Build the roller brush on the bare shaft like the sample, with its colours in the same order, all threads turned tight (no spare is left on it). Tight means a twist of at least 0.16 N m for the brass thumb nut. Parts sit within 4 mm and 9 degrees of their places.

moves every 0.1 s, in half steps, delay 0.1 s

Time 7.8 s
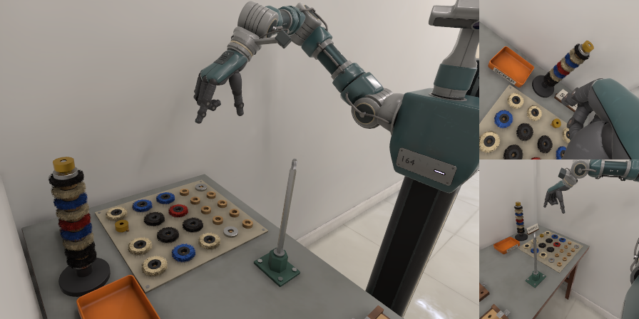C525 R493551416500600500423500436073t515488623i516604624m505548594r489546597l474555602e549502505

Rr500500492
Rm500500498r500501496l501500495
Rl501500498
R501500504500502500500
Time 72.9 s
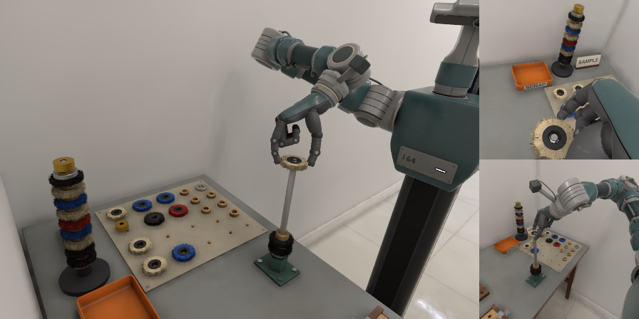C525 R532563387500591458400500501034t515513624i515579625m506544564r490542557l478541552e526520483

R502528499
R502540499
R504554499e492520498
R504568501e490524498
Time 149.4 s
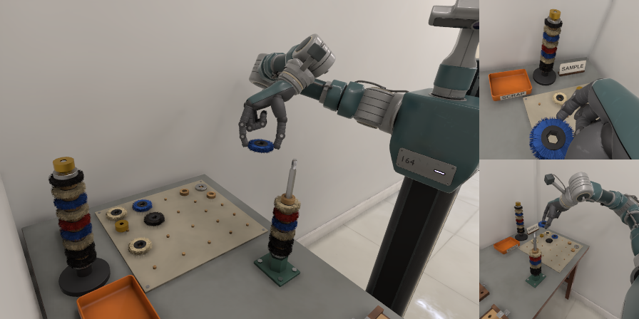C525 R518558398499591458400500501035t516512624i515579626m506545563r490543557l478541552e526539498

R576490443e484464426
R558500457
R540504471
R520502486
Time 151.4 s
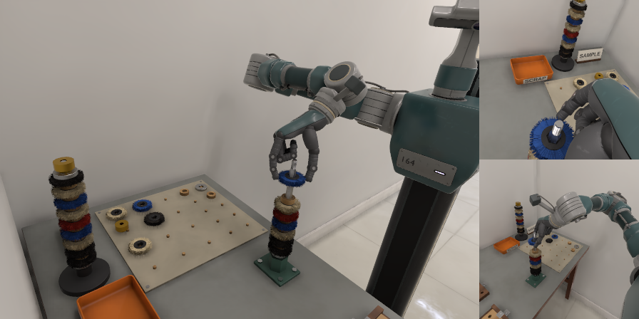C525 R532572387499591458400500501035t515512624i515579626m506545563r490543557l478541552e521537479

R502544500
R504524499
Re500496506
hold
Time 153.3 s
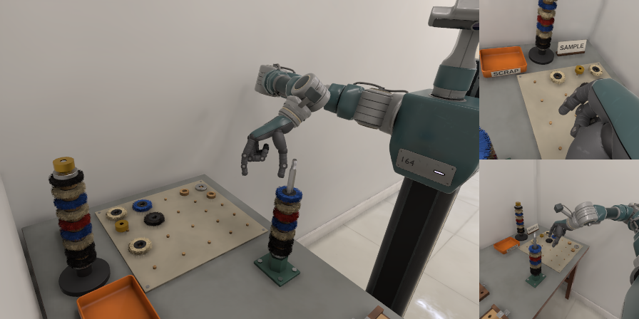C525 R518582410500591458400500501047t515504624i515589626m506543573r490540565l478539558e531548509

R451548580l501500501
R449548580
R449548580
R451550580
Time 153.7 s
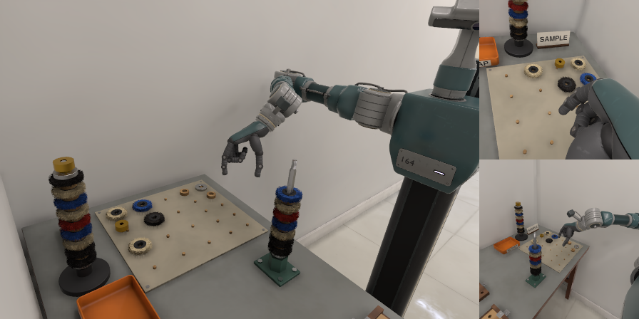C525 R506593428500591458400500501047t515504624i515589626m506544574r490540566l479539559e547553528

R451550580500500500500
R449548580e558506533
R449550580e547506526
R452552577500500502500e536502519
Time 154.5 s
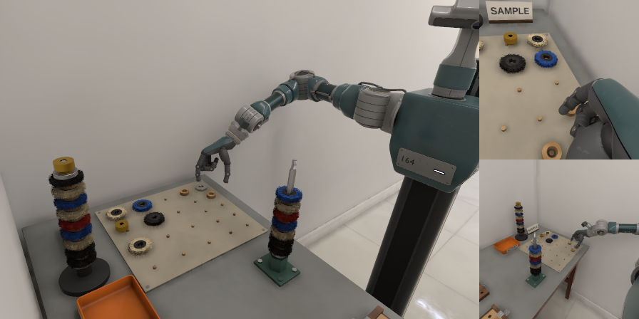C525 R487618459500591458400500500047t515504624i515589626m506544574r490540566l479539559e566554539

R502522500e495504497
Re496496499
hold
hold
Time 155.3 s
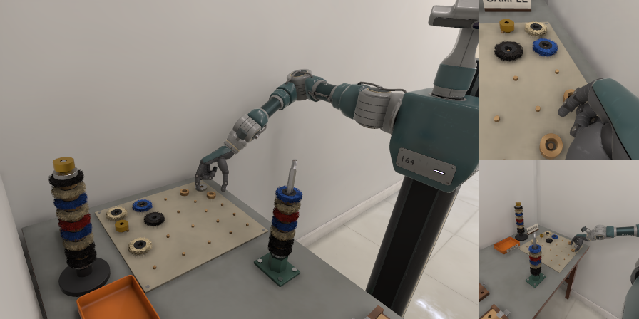C525 R486626459500591458400500500039t515510624i515584626m506544574r490540566l479539559e563554538

R504522499t500501500i500499500
R502514499t500505499i501495499m500500498r500500498l500500499
Rt500501500i500496500m500499500r500500499l500500501
Rt500503500m500500501r500500501
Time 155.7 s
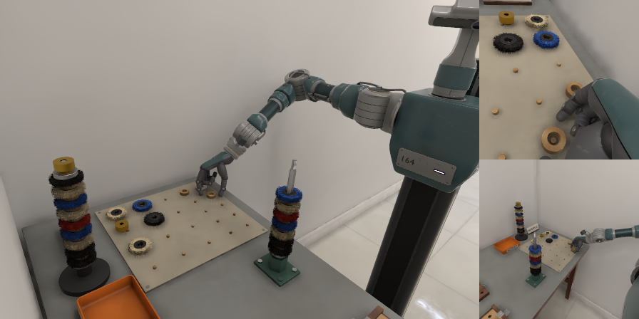C525 R486630459500591457400500500028t515517624i515577625m506544574r490540565l479539559e562555537

Ri500498500m500500501r500500501l500500501
Rt500507499i500493499m500500498r500500499l500500498
Rm500500497r500500497l501500497
Rm500500497r500500497
R502500500t500503500i500496500m500500497r500500497l501500497
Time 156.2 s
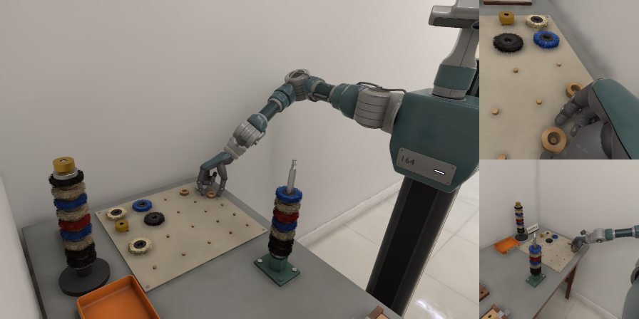C525 R486630459500591458400500500021t515522624i515571625m506543573r490540565l478539559e562555537

Rt500502500m500500497r500500497
Rt500503500i500497499m500500497r500500497l500500498
Rt500504500i500496499m500500497r500501498l500501498
Rt500503500i500497500m500501498
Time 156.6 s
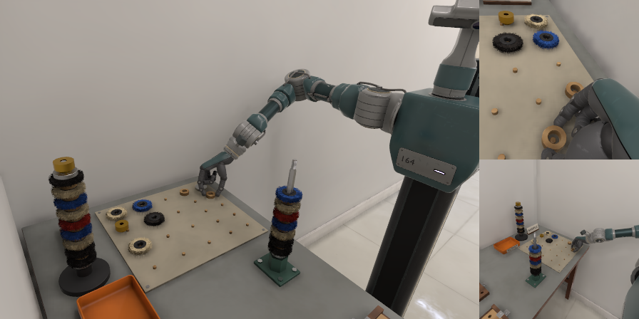C525 R486630459500591458400500500016t515525624i516568625m506543569r490540561l479539555e562555537

Rt500502500i500498500
Rt499503500i500497500
R502500499t500504499i501496499
R502498499t500505499
R502488499i501495499r499501499
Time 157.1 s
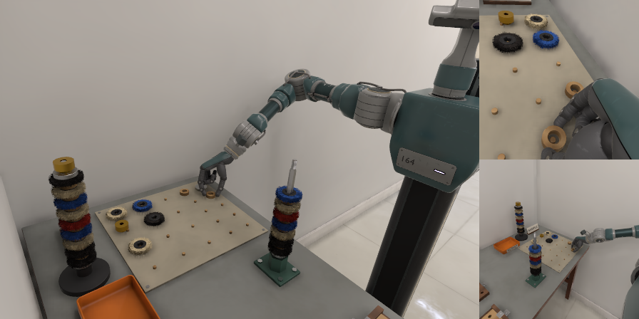C525 R486630459500591458400500500015t516526624i515567625m506544566r490541560l479540554e562555538

R502470499t500503500i500497500
R503444495m500500501r500501500e518504509
R507424487r500500501l500500501
R517410475t500504499i500495499
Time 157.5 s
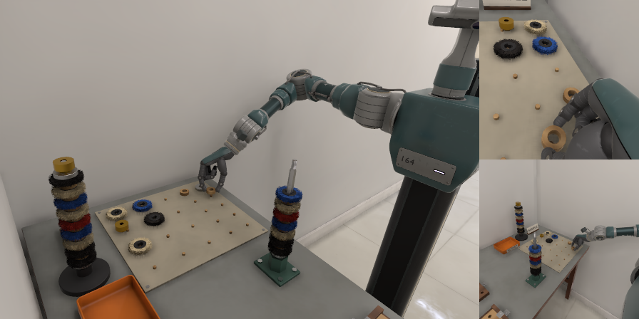C525 R487623459500591458400500500015t515526624i516568625m506544567r490542559l479540554e564555539

R527408459
R535416443
R541426434
R545430429500500500500
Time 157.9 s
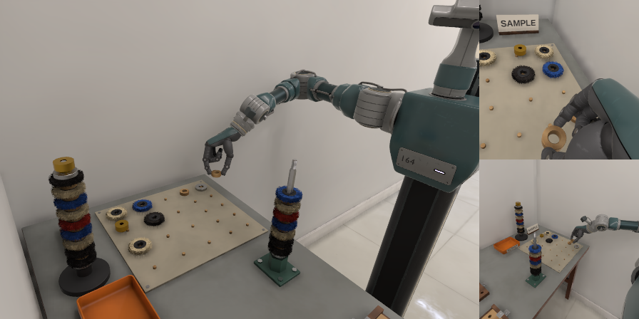C525 R492604451500591458400500501015t515526624i515567625m506544567r490541560l478540555e565554539

R547430429
R547430429t500505499i501494499
R547430429t500506499r500500499l501500499
R545430429m500500499
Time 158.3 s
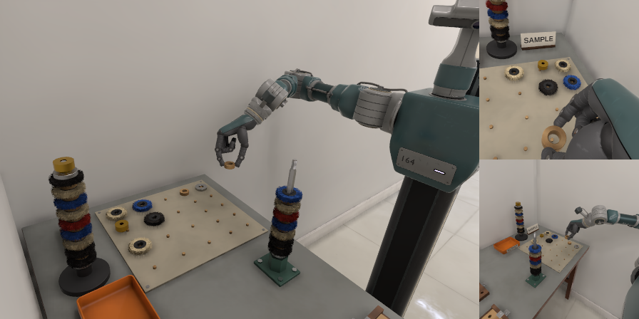C525 R501589436500591458400500501014t515526624i515567625m506544567r490541560l478540555e556554534

R545430429
R547430427500500500500
R547430429
R547432429e441460423
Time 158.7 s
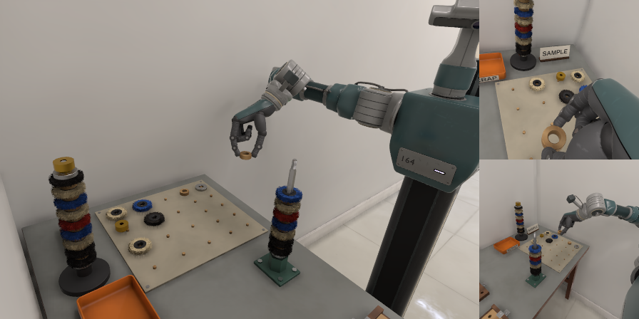C525 R510576423500591458400500501014t515527624i515567625m506544566r490541559l479540554e541550521

R549434428e448448419
R552442424
R555456419
R553474419
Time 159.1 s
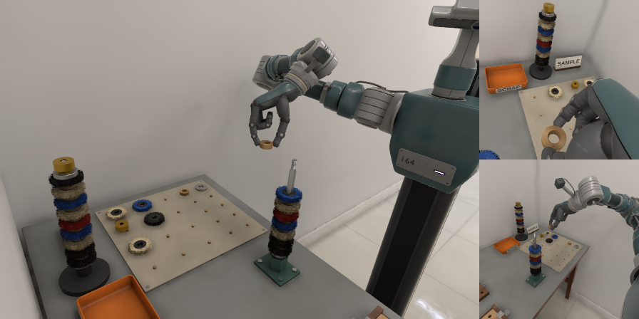C525 R521560405499591458400500501014t515527624i515567625m506544566r490541559l479540554e528540502

R552490424
R541498442
R528502462t500504499i500496499
R515502481m500500501
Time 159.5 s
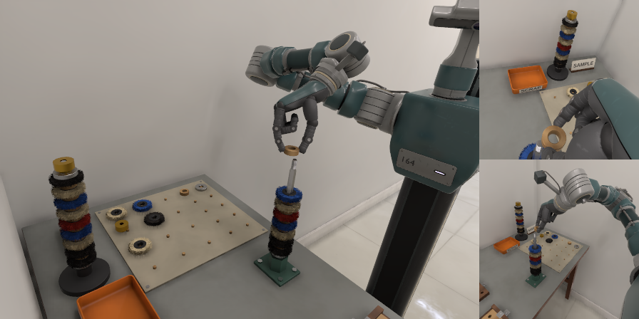C525 R531556390499591458400500501014t515527624i515567625m506544566r490541559l479540554e522532481

Rr500500501l500500501
hold
hold
R498500500
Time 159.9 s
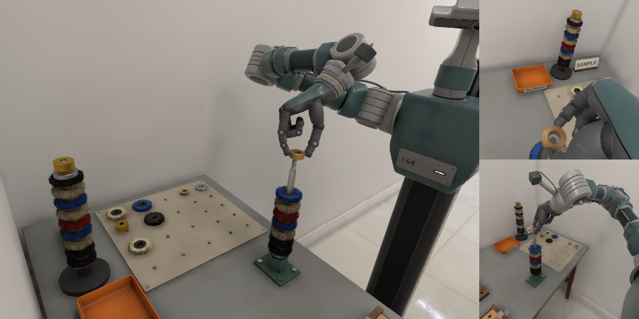C525 R533557387499591458400500501014t515526624i515567625m507544567r490541560l479540555e522532478

R496500499
R498502500
R500506500
R502516499
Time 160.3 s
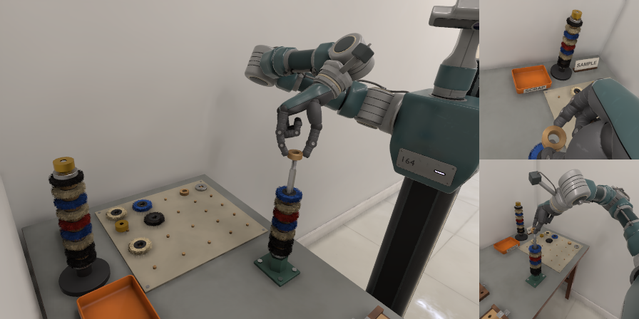C525 R532557387500591458400500501014t515526624i515567625m507544567r490541560l478540555e522532479

R504522499
R504526501
R504526501
R504526499
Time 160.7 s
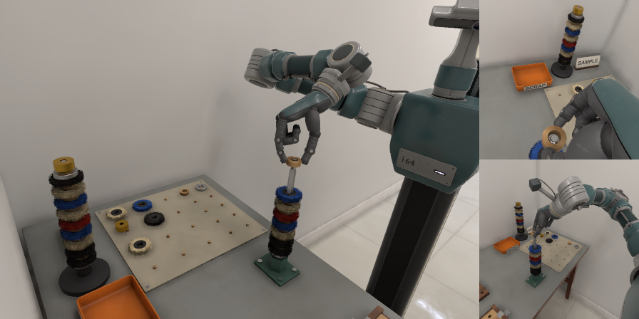C525 R532562386499591458400500501014t515526624i515567625m507544567r490541560l478540555e521534479

R504528499
R502540499
R502550500e498518508
R504548501
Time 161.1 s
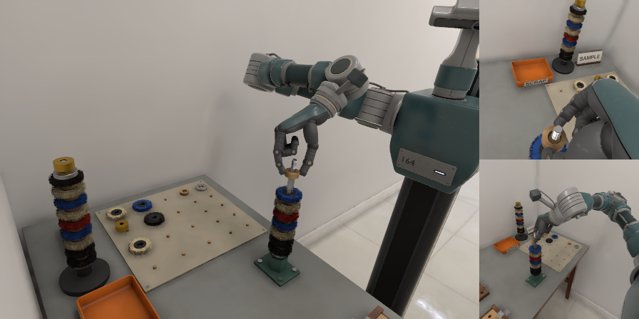C525 R532569386499591458400500501014t515526624i515567625m507544567r490541560l478540555e521538479

R504536501
R504522499
hold
hold
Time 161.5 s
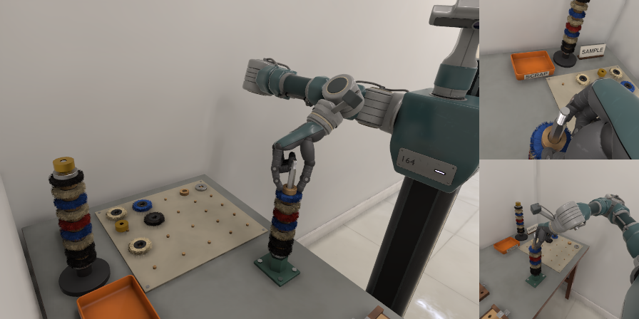C525 R532577386499591458400500501014t515526624i515567625m507544567r490541560l478540555e520540480

hold
R502500500t499503499i500497499m500500501
R502498500t500501500i500499500m500500501
Rt500499500i500501500m500500499
R501496502t500499500i500501500m500500499
R502494517t500498500i500502500
R498492534t500498500i500503500
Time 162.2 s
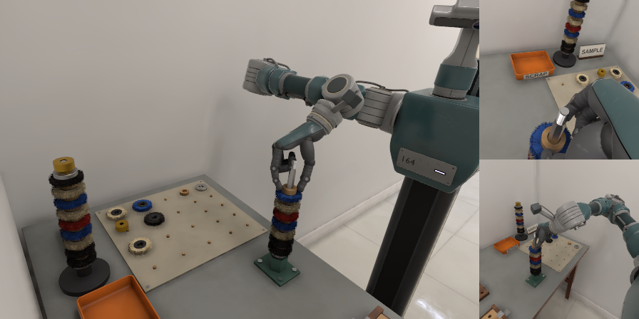C525 R532577387499591458400500501017t515525624i515569625m507544567r490541560l478540555e520540480

R478490554t500495500i500506500m500500501r500500501l500500501
R455494563t500489500i500511500m500500504r500500502l500499502
R433508555t500485500i500515500m500500505l501499503
R416522539t500482500i500517500m500500505r500500502l501499503
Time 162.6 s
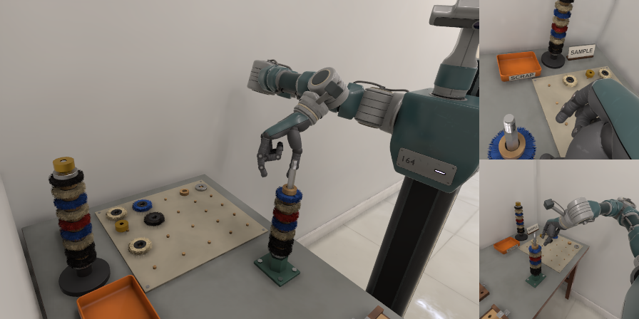C525 R525576399500591458400500501029t515517624i515578625m507544569r490541562l478540556e524543495

R409534516t500486500i500513500r500500502l500500502
R409542500t500492500m500500502r500500502l500500502
R409546492i500502500r500500502
R410548490
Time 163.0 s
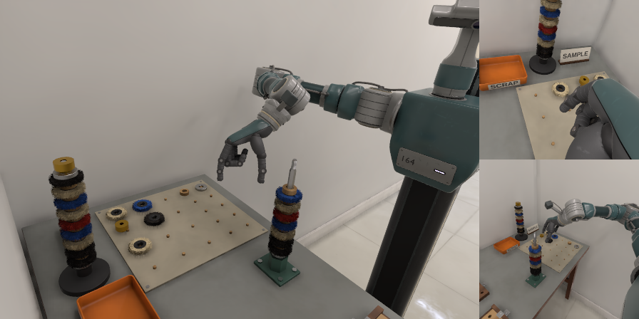C525 R504584402500591458400500501053t515500624i515593626m507544574r490541564l478539559e529549505

R412548488r500499501e494510490
R412548488e491506485
R410546488
R410546488
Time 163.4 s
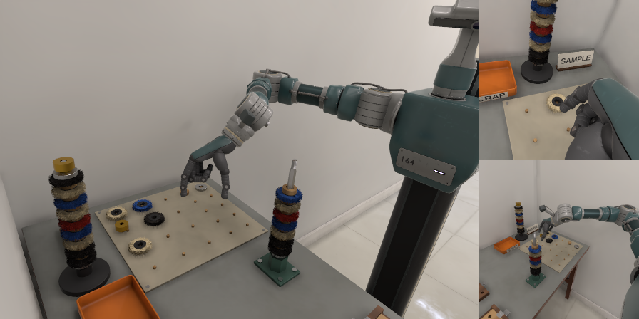C525 R484594400500591458400500501054t515500624i515593626m507544574r490540566l479539560e527551502

R410548488
R410548488
R412548488
R417550487
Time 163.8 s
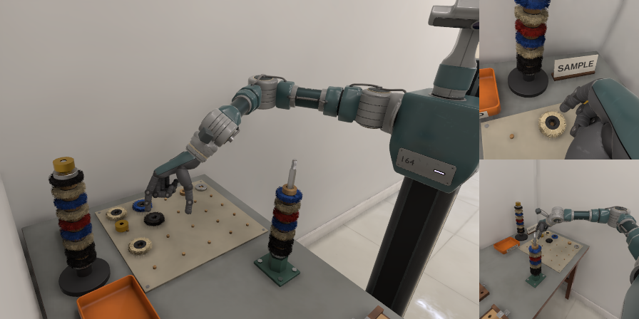C525 R463605398500591458400500501054t515500624i515593626m507544574r490540566l479539560e524554495

R433560487
R451566490
R475558494
R493540496
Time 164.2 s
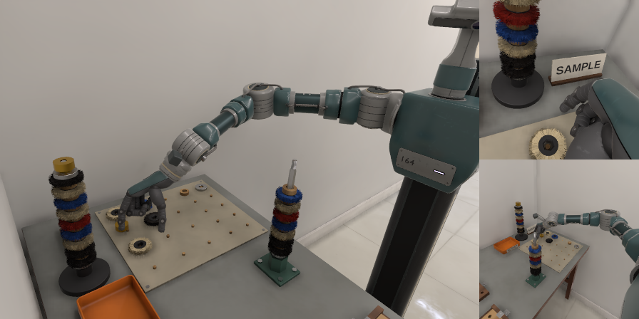C525 R450617396500591458400500500054t515500624i515593626m507544574r490540566l479539560e521559485

R502520499
hold
hold
hold
R503508497t500505500i500496500
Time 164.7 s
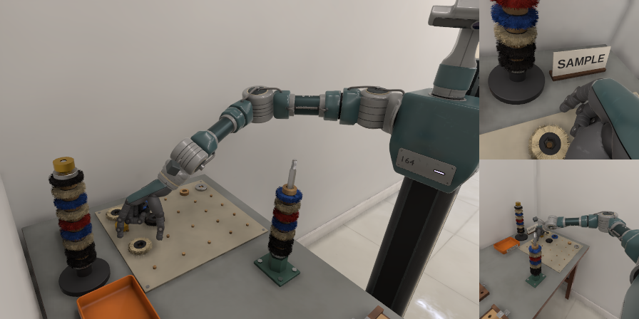C525 R449622396500591458400500501054t515500624i515593626m507544574r490540566l479539560e521561484

R503520497
R500526498t500505500i500496500
R500526498t500501500i500499500e497506487
R504520499t500505500i500495500m500500499r500500499l500500499
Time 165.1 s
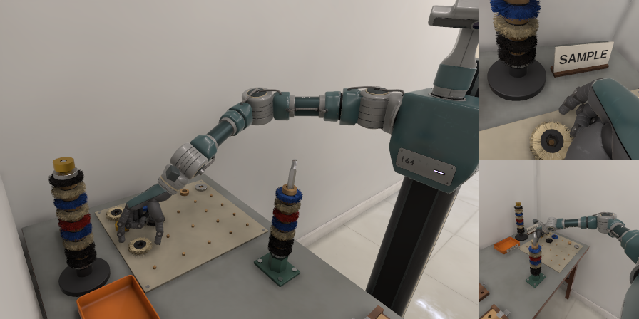C525 R449626395500591458400500501048t515504624i515590626m507544574r490540566l479539560e520563482

R504510501t500502500i500498500m500500501r500500501l501500500
Rt500503500i500498500m499500500r500500501
Rt500508500i500493500m500500499r500500499l500500499
Rt500511500i500489500m500500497r500500497l500500497
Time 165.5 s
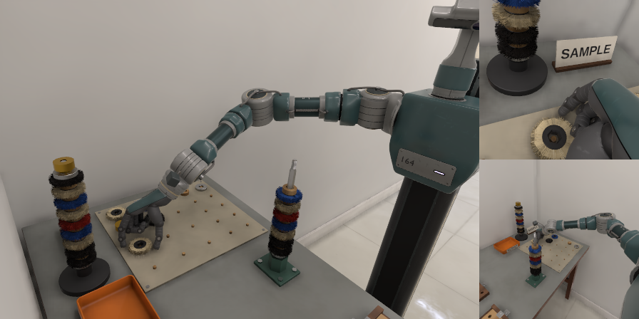C525 R448629395500591458400500501043t515507624i515587626m507544574r490540566l479539559e520563481

Rt500508500i501491500m500500497
Rt499506500i500494500m500500497r500500497l501500497
Ri500495500m500500497r500500497
R502500499t499507499i500493499m500500497r500500497l500500498
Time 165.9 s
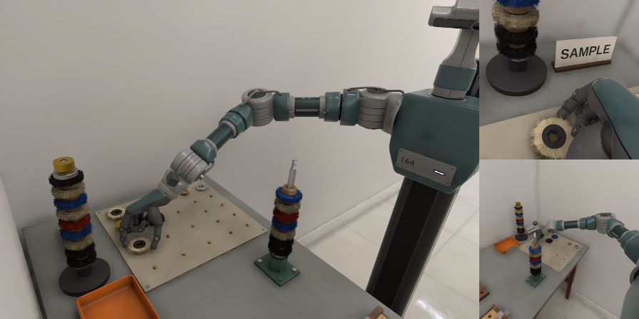C525 R448629395499591458400500501034t516513625i515581626m506544571r490540563l479539556e520563482

R502500499500498498500m500500497r500500497l500500498
Rt500508499i501492499m500500497l500501498
Rt501509499m500500497r500501498
Rl500501499
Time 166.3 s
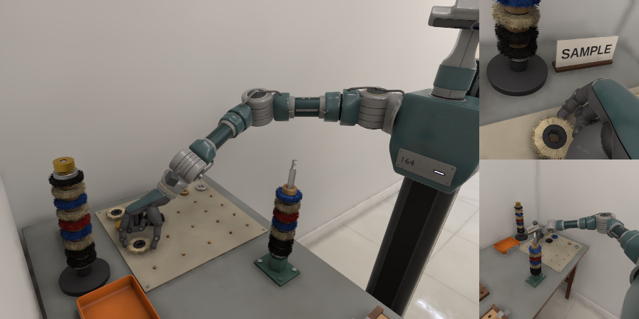C525 R448629395501591458400501500034t515514624i515581625m506544567r490540560l479539554e520563481

Rm500501498r500501498l500501499
hold
R504494501
R504482501500502500500i500492500r499501499l500501499
R504460499
R507434498
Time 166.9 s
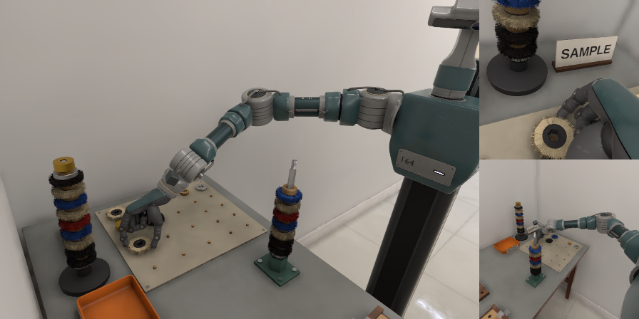C525 R448629395501591458400501500034t516514624i516581625m506545564r490541557l478541552e520563482

R517418496
R536408495
R555408493
R570418493
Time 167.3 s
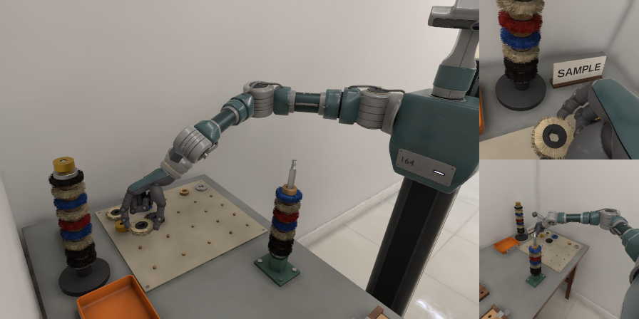C525 R451614395500591458400501501034t516514624i515581626m506545564r490542557l478542551e521557486

R579426491
R581428489
R583430490
R583430490e505474512
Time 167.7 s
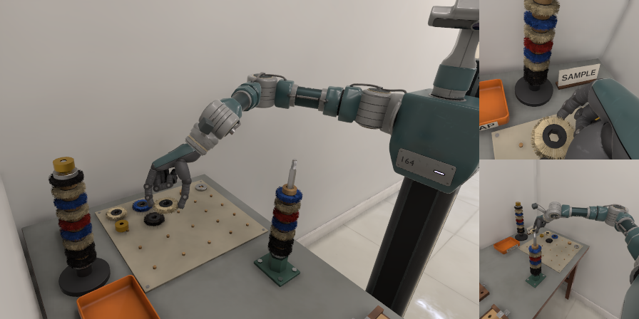C525 R468595393500591458400500501034t516514624i515581626m506545564r490542557l478542551e523552492

R583430490e504470507
R583430490
R585430490
R585430488
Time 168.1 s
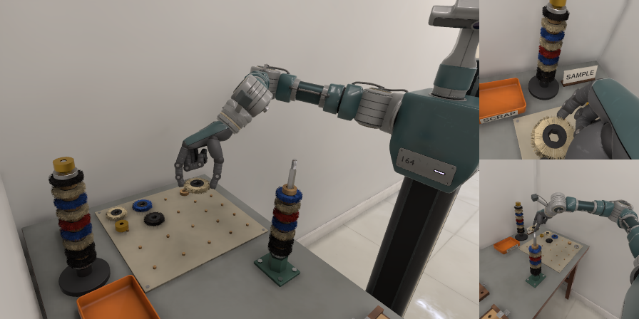C525 R486580392499591458400500501034t516514624i515581626m506545564r490542557l478542551e524546494

R583430488
R583430488
R590436487
R596446487
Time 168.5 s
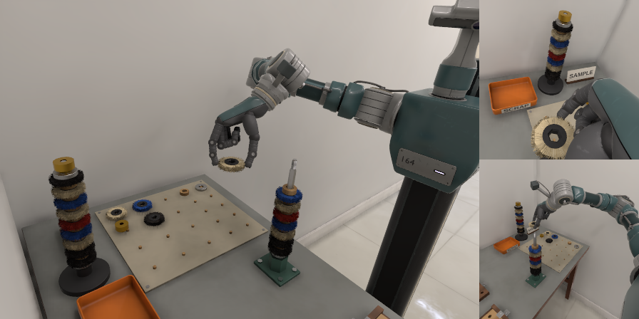C525 R501566390500591458400500501034t516514624i515581626m506545564r490542557l478542551e523540491

R598462487
R596480489e498468467
R585494490e500472469
R564500493
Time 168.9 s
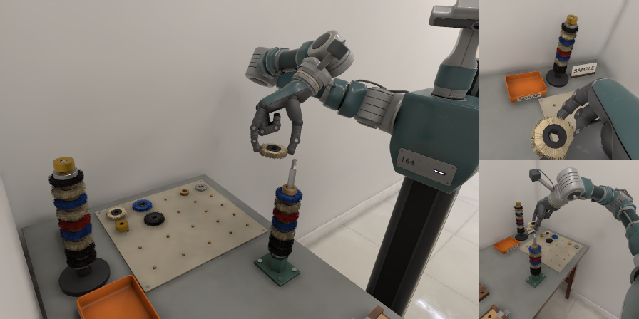C525 R524556387499591458400500501034t516514624i515581626m506545564r490542557l478542551e523532483

R538502495
R517502496
hold
hold
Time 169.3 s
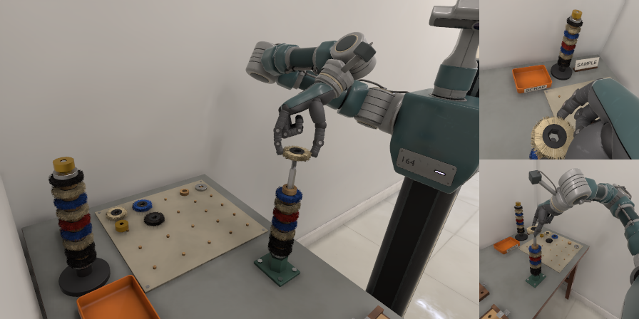C525 R533557386500591458400500501034t516514624i515581626m506545564r490542557l478542551e523530479

hold
R500498502
R498500501
R498502501
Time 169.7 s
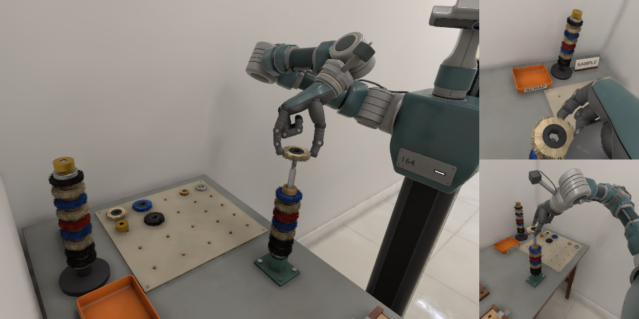C525 R532557387500591458400500501034t516514624i515581626m506545564r490542557l478542551e523530479

R502508500
R504514499
R504520499
R502524499
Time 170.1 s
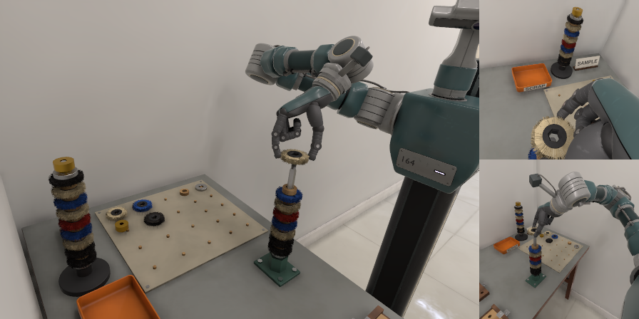C525 R532559387500591458400501501034t516514624i515581626m506545564r490542557l478542551e522531480

R502524499
R504524501
R504526501
R504532501
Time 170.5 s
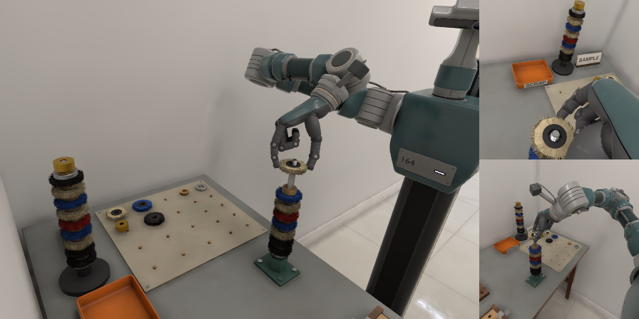C525 R532565387500591458400500501034t516514624i515581626m506545564r490542557l478542551e522533480

R502538499
R502538499
R504534501
R504518501
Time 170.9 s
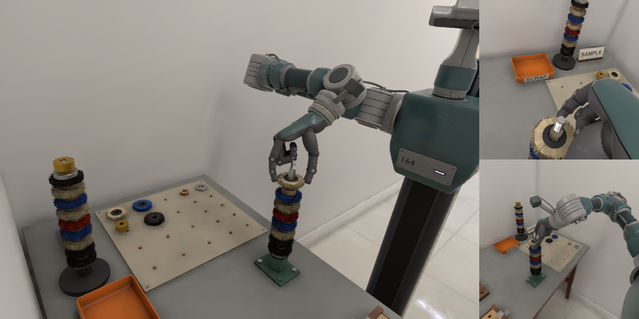C525 R532573386500591458400500501034t516514624i515581626m506545564r490542557l478542551e521537480

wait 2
Rt500506500i501493500r500501500
R502498499t500502500i500498500r500501500
Rt500499500i500501500r500499500
Rt500499500i500502500r500499500
Rt500498500i500502500
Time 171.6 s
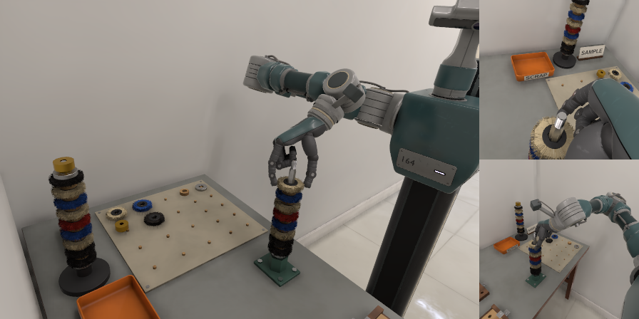C525 R532574387500591458400500501036t516513624i515582626m506545564r490542557l478542551e521538480

R503496503t500498500i500503500
R501494519t500494500i500505500m500500502r500500501l500499501
R496490540t500493500i500505500m500499505r500498503l500500503
R474490562m500499507r500499506l500499504
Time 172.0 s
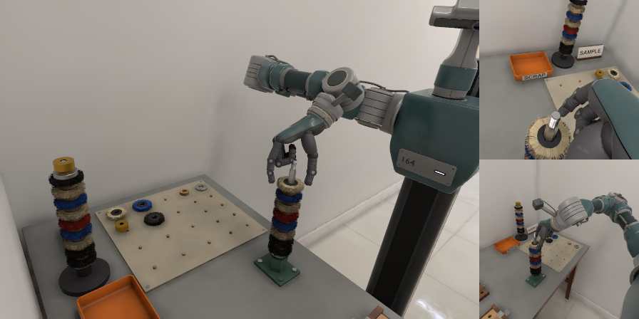C525 R532574389500591458400500501042t515508624i515587626m506545565r490541557l478541552e521538482

R452496575m500499507r500499504
R438510581m500500505r500500503l501498504e549534617
R433522580m500500503r500500502e558536614
R430534575r500500502l501499503
